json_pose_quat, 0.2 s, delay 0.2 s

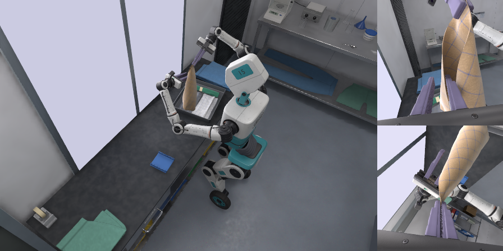R 466 16 521, 7 81 -59, -92 -18 -35, 2. L 519 10 385, -10 -96 -26, -99 10 0, 27. Base. Camera -290 1231 1639, 33 -53 -78, -81 -58 6
{"right": {"position": [0.466, 0.016, 0.521], "rotation": [0.394, -0.734, 0.506, 0.224], "gripper": 0.002}, "left": {"position": [0.519, 0.010, 0.385], "rotation": [0.453, 0.531, -0.588, 0.409], "gripper": 0.027}, "base": [0.000, 0.000, 0.000]}

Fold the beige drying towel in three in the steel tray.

{"right": {"position": [0.465, 0.016, 0.521], "gripper": 0.001}, "left": {"position": [0.523, 0.015, 0.363], "rotation": [0.453, 0.531, -0.588, 0.408]}}
